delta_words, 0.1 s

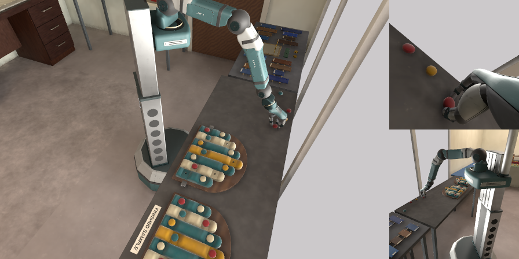R 471 981 929, 0 100 0, 89 0 -45, 14, tips 15 27 124, 15 67 126, 6 44 74. Base. Camera 997, 2 74 67, 100 -2 0

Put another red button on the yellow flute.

R left 1 down 2 tipaway 0 close 2t500502499i500497499m500500499
